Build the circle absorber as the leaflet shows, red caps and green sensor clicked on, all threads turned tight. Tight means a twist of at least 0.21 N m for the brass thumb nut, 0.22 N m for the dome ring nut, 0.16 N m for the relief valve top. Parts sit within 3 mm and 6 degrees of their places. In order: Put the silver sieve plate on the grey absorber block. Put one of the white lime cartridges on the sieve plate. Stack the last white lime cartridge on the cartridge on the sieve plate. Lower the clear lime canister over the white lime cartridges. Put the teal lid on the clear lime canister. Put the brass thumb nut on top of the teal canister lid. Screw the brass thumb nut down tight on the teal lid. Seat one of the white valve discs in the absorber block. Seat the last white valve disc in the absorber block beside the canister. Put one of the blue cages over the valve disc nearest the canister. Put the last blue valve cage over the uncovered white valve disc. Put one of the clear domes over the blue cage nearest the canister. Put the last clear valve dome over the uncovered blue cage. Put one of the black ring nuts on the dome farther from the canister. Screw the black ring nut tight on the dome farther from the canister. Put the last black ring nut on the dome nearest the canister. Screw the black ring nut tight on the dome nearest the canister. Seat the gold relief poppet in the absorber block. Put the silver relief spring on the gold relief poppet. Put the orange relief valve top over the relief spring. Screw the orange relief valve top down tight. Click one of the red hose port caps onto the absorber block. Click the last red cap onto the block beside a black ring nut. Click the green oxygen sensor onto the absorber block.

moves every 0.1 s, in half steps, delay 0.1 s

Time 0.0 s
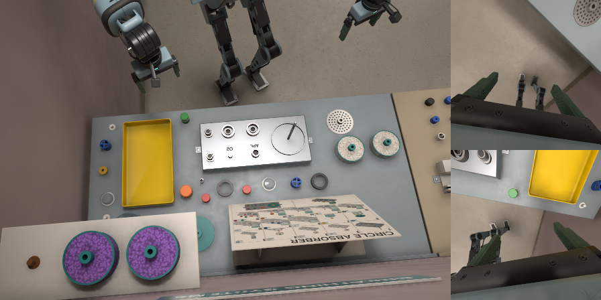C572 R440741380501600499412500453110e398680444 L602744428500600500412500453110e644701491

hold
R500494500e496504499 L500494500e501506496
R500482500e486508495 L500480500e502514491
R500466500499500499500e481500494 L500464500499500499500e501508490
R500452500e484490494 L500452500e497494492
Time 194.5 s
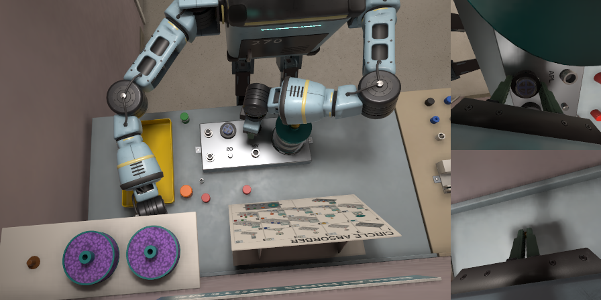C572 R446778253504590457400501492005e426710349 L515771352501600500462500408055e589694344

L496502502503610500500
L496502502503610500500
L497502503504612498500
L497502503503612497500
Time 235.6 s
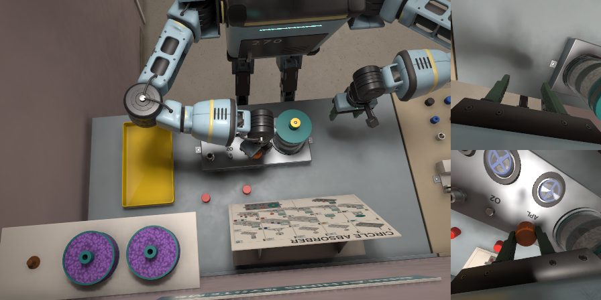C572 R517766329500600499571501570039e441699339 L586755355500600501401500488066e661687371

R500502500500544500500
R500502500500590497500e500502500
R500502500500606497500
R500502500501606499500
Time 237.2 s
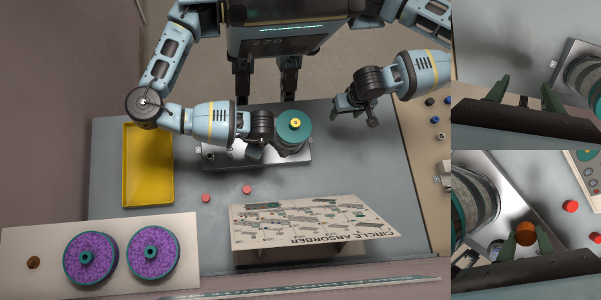C572 R517766329500600499451499413039e441704340 L586754355500600501401500488066e661687371

R497502503499606499500e497506500
R497502503500606500500
R497502503501606499500
R497502503501606499500e497508503
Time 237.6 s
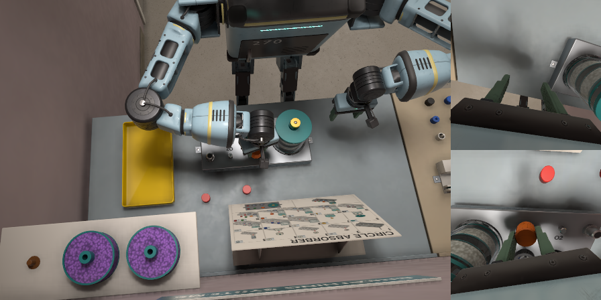C572 R517766329500600499403500475039e441705340 L586755355500600501401500488066e661687371

R497502503501606499500
R500502503500606497500
R500502503500606497500e499510501
R500500503500606497500
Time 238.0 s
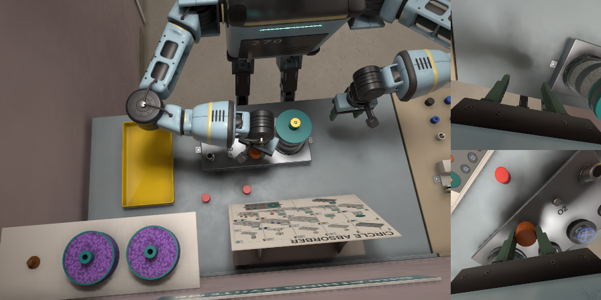C572 R517766329500600499415500553039e441707340 L586755355500600501401500488066e661687371

R500500503500606497500
R500500503500592497510e496508502
R500500503499516499509
R500500500499434499500
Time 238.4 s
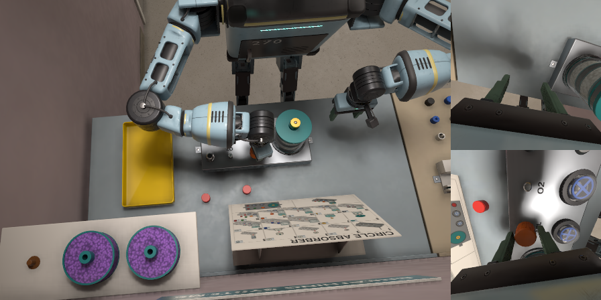C572 R517766330500600500466500594049e441709340 L586755355500600501401500489066e661687371

R501500499500398500500
R500500500500392500500e500486500
R500500500500392500500
R500500500499392501500
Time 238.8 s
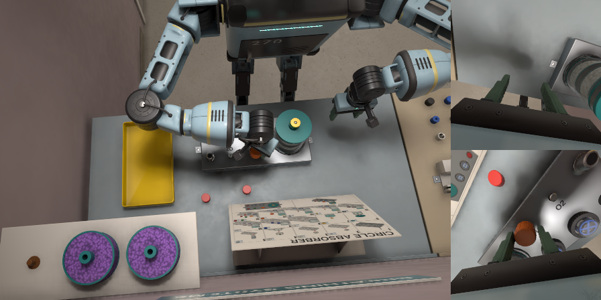C572 R517766329501600499411501546048e440708340 L586754355500600501401500488066e661687371

R500502500500392503500
R501498499501392501500e503486497
R500500500501392501500
R500500500499392501500
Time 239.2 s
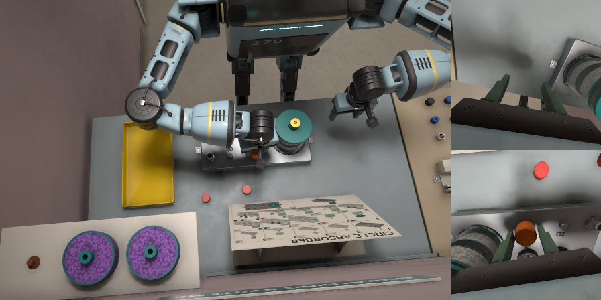C572 R517766329500600499406500466048e441705340 L586755355500600501401500488066e661687371

R500500500499392501500
R500500500501392501500e501488499
R500500500501392501500
R500500500500392500500
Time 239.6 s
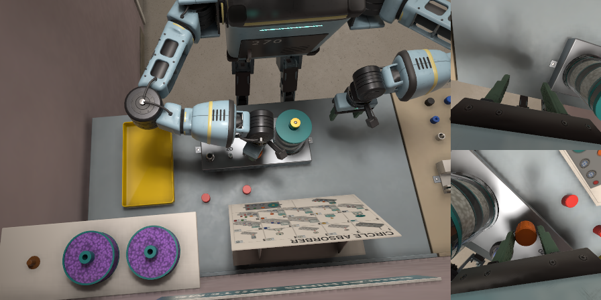C572 R517766329500600499461499408048e441704340 L586755355500600501401500489066e661687371

R500500500499392501500
R500500500499392501500e501488499
R500500500500392503500
R500500500500392503500
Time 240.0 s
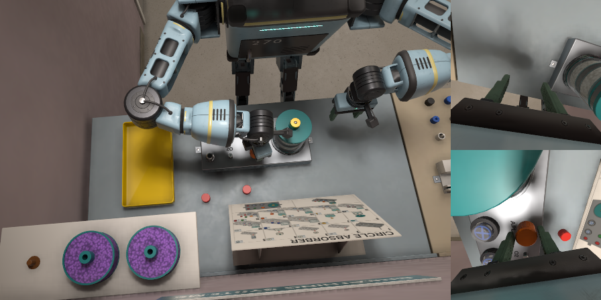C572 R517766329500600499541499409048e441702340 L586755355500600501401500488066e661687371

R500500500501394501500
R500500500500392500500e500490500
R500500500500392500500
R500500500499392501500
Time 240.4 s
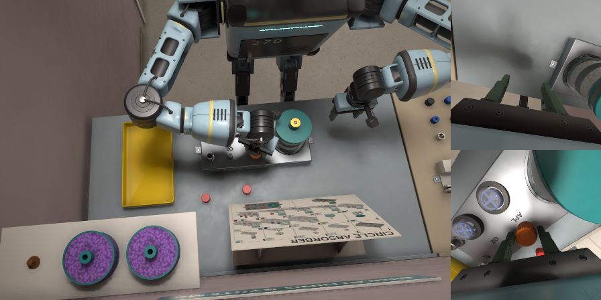C572 R517766329500600499595499468048e441701340 L586755355500600501401500488066e661687371

R500500500500392503500
R500500500501392501500e501492499
R500500500501392501500
R500500500500392500500
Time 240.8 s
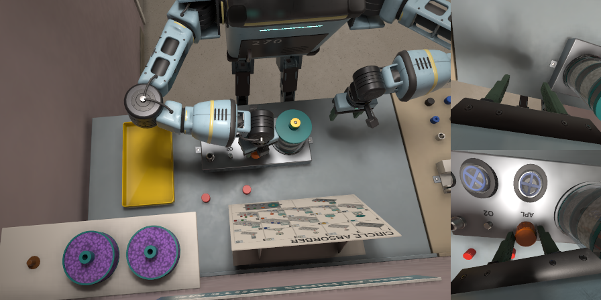C572 R517766329500600499588500547048e441699339 L586755355500600501401500488066e661687371

R500498500500392500500e500492500
R500500500500400500500
R500500500499438501500
hold
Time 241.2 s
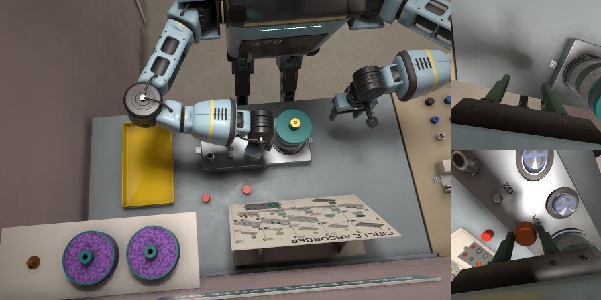C572 R517766329501600499532501595048e441698339 L586755355500600501401500488066e661687371

R500500500500498500500
hold
R499500499500508500484
R500500500500546500500
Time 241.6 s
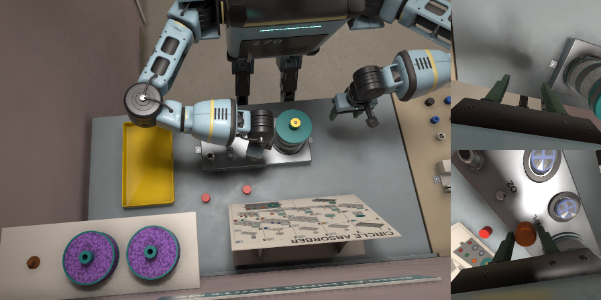C572 R517766329500600499529501596048e441698339 L586755355500600501401500488066e661687371

R500500500501586499500e499502501
R500500500500604497500
R500500500499608499500
R500500500501608499500e500504500
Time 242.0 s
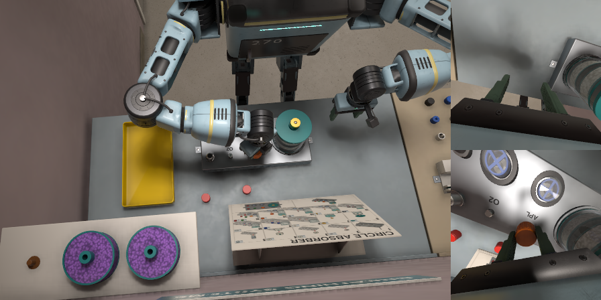C572 R517766329500600499580501560039e441699339 L586755355500600501401500488066e661686371

R500500500500608497504
R500500500499608499500
R499500499500608497500e496506502
R499500499500608497500
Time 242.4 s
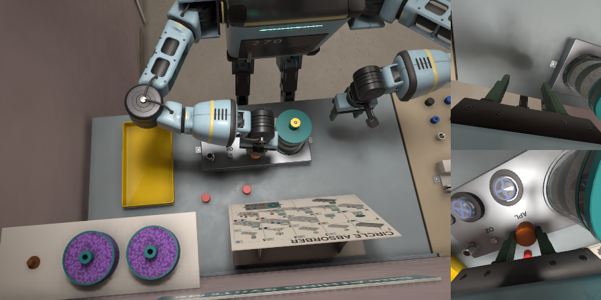C572 R517766330500600499598500482039e441700339 L586755355500600501401500488066e661687371

R499500499500608497500
R499500499500608497500e496504502
R497500500499608499500
R497500500499608499500
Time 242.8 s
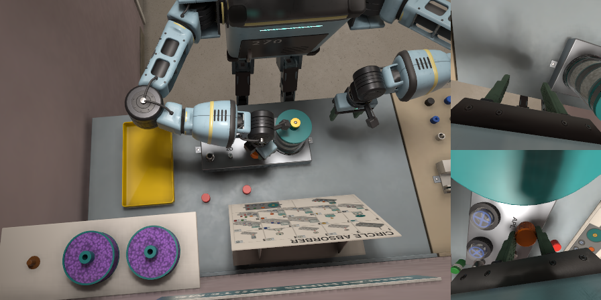C572 R517766329500600500554500416039e441702339 L586755355500600501401500488066e661687371

R497500500499608499500e496506502
R497500500499608499500
R497500500499608499500
R497500500497608500500e499504501
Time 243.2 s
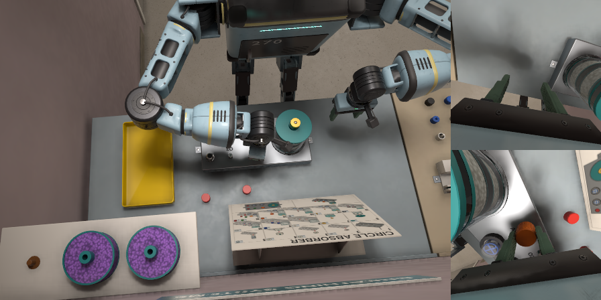C572 R517766329501600500475500403039e441703340 L586755355500600501401500488066e661687371

R496500502497608500500
R497500503499608499500
R497500503500608500500e499506501
R497500503500608500500
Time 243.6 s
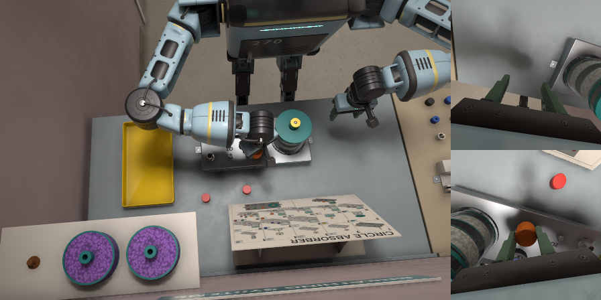C572 R517767329501600499412500453039e441705340 L586755355500600501401500488066e661687371

R497500503500608500500
R497500503499606499500e499506501
R500500503500606497500
R500500503500608497500
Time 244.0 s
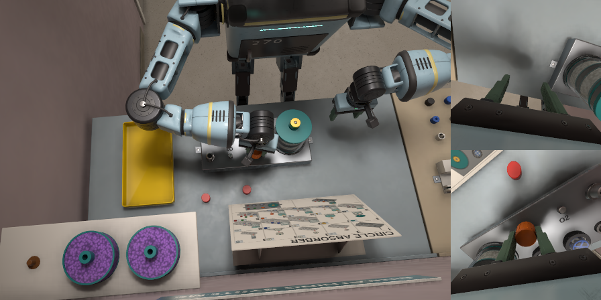C572 R517767329500600499405500532039e441707340 L586755355500600501401500488066e661687371

R500500503500608497500e497508500
R500500503500608497500
R500500503500592497510
R501500501499516499509
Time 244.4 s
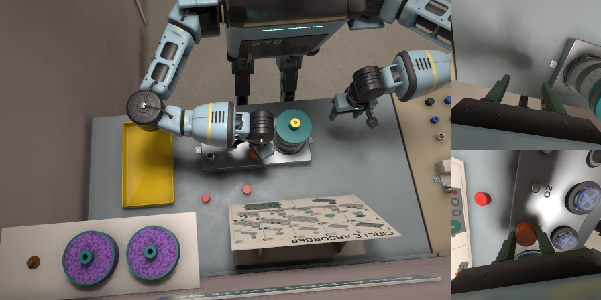C572 R517767329500600500458500591039e441709340 L586755355500600501401500488066e661687371

R500500500499436499500e497490500
R500500500500400500500
R500500500500392500500
R500500500500392500500
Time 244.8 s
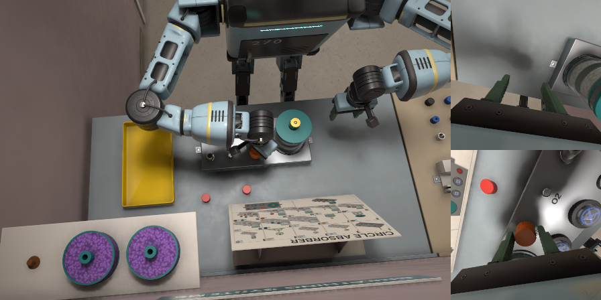C572 R517767329500600499422501563048e440708340 L586755355500600501401500488066e661687371

R500500500499392501500e501486499
R500500500500392503500
R500498500501392501500
R500500500501392501500
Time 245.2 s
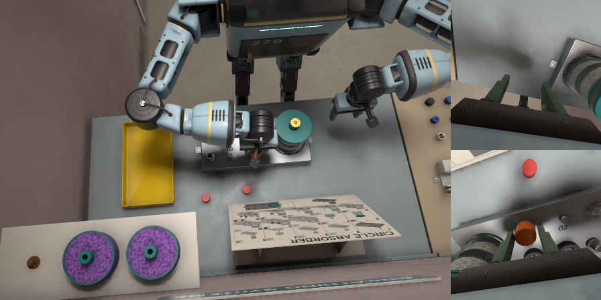C572 R517767329500600499401500486048e441706340 L586755355500600501401500488066e661687371

R500500500499392501500e501488499
R500500500499392501500
R500500500501392501500
R500500500501392501500e501490499
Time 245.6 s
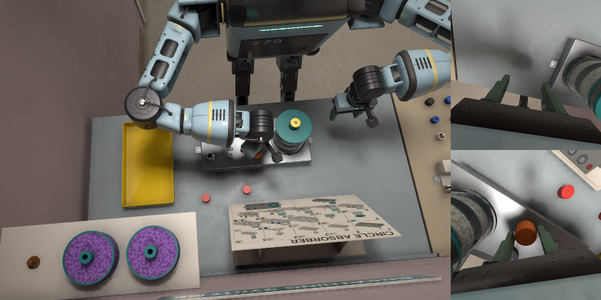C572 R517767329500600499443499418048e441704340 L586755355500600501401500488066e661687371

R500500500500392500500
R500500500499392501500
R500500500499392501500
R500500500500392503500e501488499
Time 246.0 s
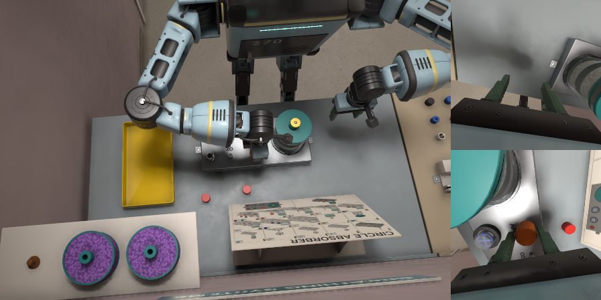C572 R517767329500600499522499402048e441703340 L586755355500600501401500488066e661687371

R500500500500392503500
R501500499500392500500
R500500500500392500500
R500500500500392503500e501490499
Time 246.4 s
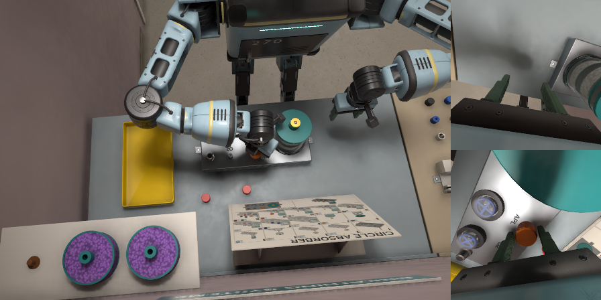C572 R517767329501600499586499450048e441701340 L586755355500600501401500488066e661687371

R500500500500392503500
R500500500500392500500
R500500500500392500500e500492500
R500500500501394501500
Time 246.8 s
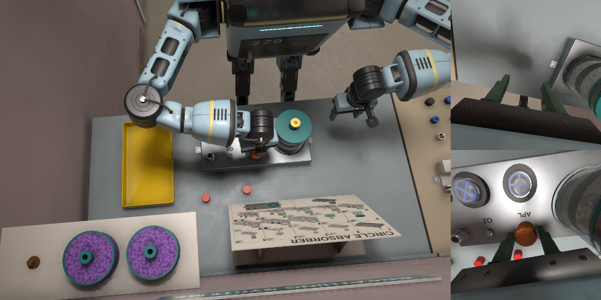C572 R517767329501600499596500529048e441700340 L586755355500600501401500488066e661687371

R500500500500394503500
R500500500499392501500
R500500500500398500500e500492500
R500500500500438500500
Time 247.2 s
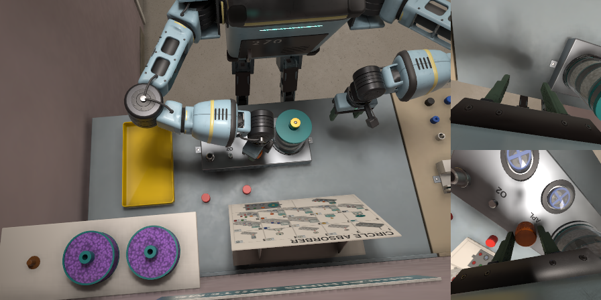C572 R517767329500600499545501590048e442699339 L586755355500600501401500488066e661687371

R500500500500478500500
R500500500
hold
R500500500500510500484
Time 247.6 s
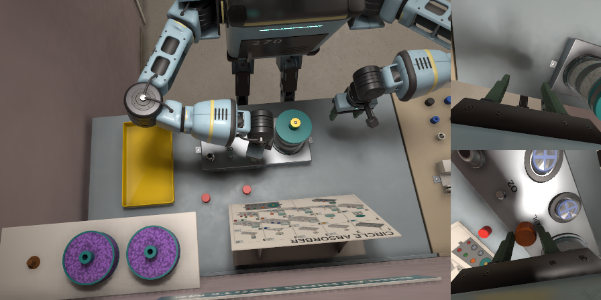C572 R517767329501600499527501596048e441698339 L586755355500600501401500488066e661687371

R500500500500546500500
R500500500500586500500
R500500500500606500500e500502500
R500500500500608497500
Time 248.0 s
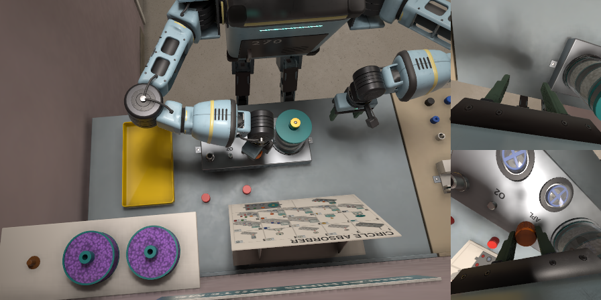C572 R517767329500600499566501575039e441699339 L586755355500600501401500488066e661687371

R500500500500608497500
R500500500500608497504e499504501
R500500500500608497500
R500500500500608497500
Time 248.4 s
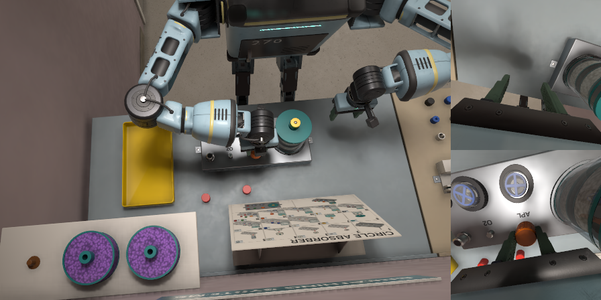C572 R517767329500600499600500503039e441700339 L586755355500600501401500488066e661687371

R500500500500608497500e497506500
R500500500500608497500
R499500501500610497500
R497500500498610496500e495506503
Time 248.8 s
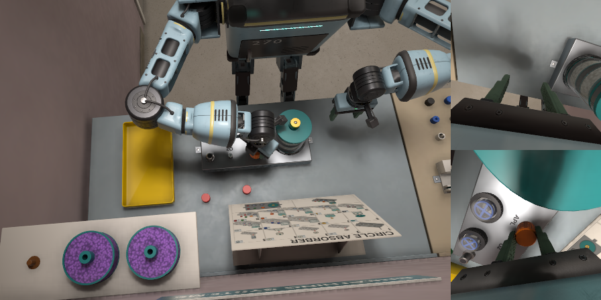C572 R517767329499600499570500429039e442701339 L586755355500600501401500488066e661687371

R497500500498608496500
R497500500499608499500
R497500500499608499500e499504501
R499500501499608499500
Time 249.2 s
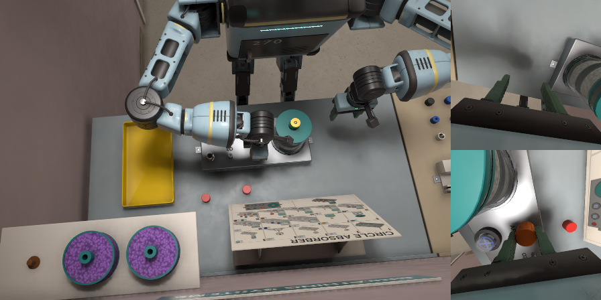C572 R517767329500600499495499400039e441703340 L586755355500600501401500488066e661687371

R499500501499608499500
R499500501499608499500e499506501
R499500501499608499500
R499500501500608500500
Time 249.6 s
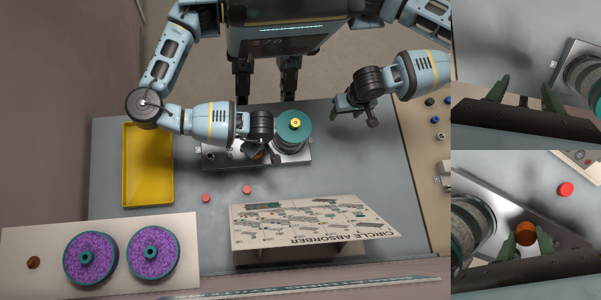C572 R517767329501600499423500436039e441705340 L586755355500600501401500488066e661687371

R499500501500608500500e499508501
R499500501499608499500
R499500501499608499500
R499500501500608497500e497506500
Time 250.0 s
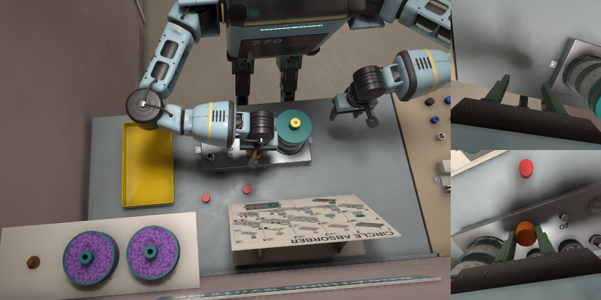C572 R517767329500600499401500513039e441707340 L586755355500600501401500488066e661686371

R499500501500608497500
R499500501500608497500
R500500503500608497500
R500500503498594496510e497506503
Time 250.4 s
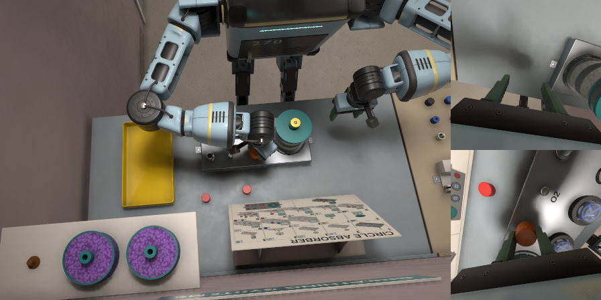C572 R517767329500600499442500581039e441709340 L586755355500600501401500488066e661687371

R500500500499520499509
R500498500499442499500
R500500500500408500500
R500500500500400500500e500488500
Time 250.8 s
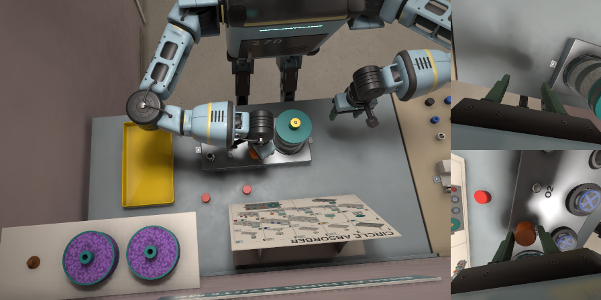C572 R517767329500600499440501580048e440709340 L586755355500600501401500488066e661687371

R500500500500400500500
R500500500499400501500
R500502500500400503500
R501500499501400501500e503488497
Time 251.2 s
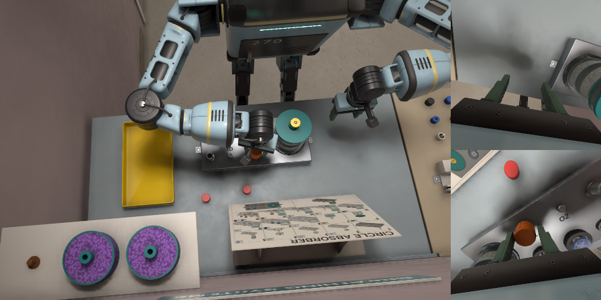C572 R517767330500600498401501516048e440707340 L586755355500600501401500488066e661687371

R500500500501400501500
R500498500499400501500
R500500500499400501500
R500500500501400501500e501488499
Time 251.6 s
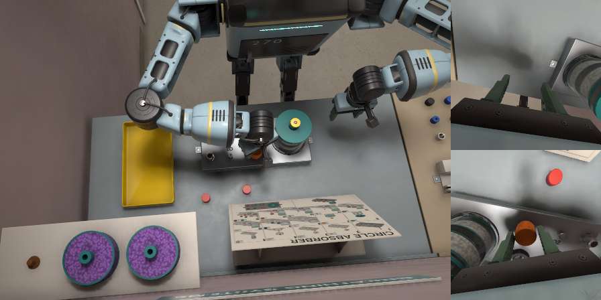C572 R517767329500600498417499444048e441705340 L586755355500600501401500489066e661687371

R500500500501400501500
R500498500500400500500
R499500501500400500500
R500500500499400501500e501488499
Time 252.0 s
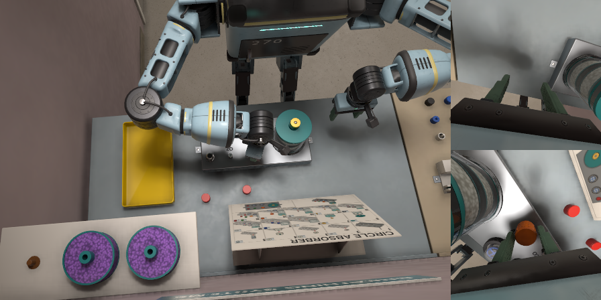C572 R517767329501600499479499402048e441704340 L586755355500600501401500488066e661687371

R500502500500400503500
R500500500500400503500
R500500500500400500500
R500500500500412500484
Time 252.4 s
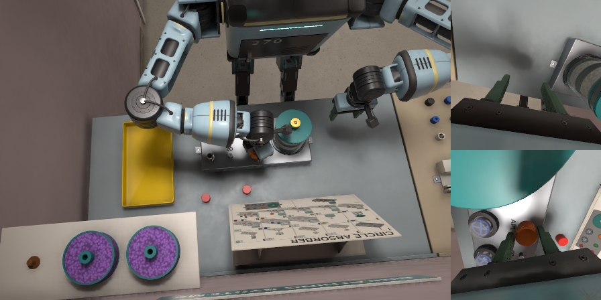C572 R517767329500600499553499415048e441702340 L586755355500600501401500488066e661687371

R500500500500482500500e501494499
R500500500500558500500
R499500501500594500500
R499500501500600500500
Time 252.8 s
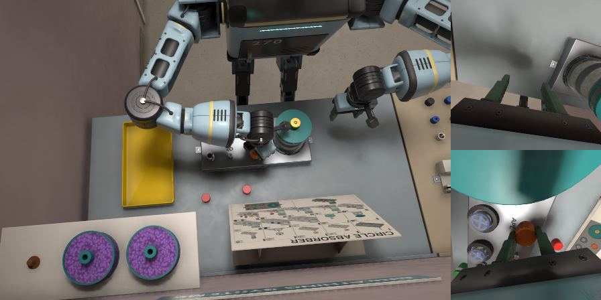C572 R517767329500600499550499413038e441702340 L587755355500600501401500488066e661687371

R499500501500600500500e499502501
R499500501500600497500
R499500501500600497500
R499500501499600499500e497506500
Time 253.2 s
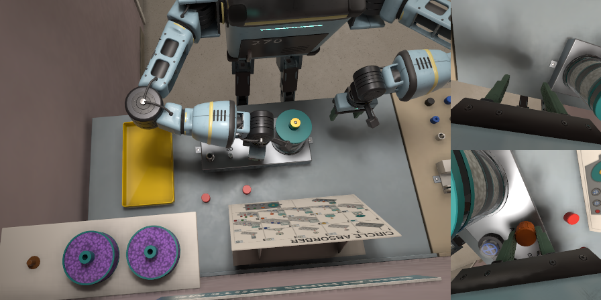C572 R517767329501600499477499403038e441703340 L586755355500600501401500488066e661686371

R499500501500600500500
R499500501500600500500
R499500501499598499500e499506501
R499500501500596497500
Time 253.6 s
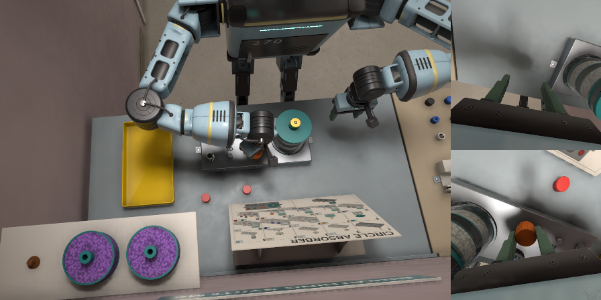C572 R517767329500600499417499445038e441705340 L586755355500600501401500488066e661687371

R499500501501582499500
R499500501501564499500
R499500501500556497500e496500502
R499500501500556497500
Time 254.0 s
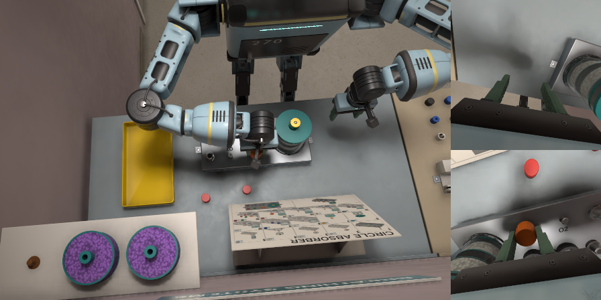C572 R517767329500600499400500498038e441707340 L586755355500600501401500488066e661687371

R499500501500556497500
R499500501500554497500
R499500501500542497500
R499500501500528497504
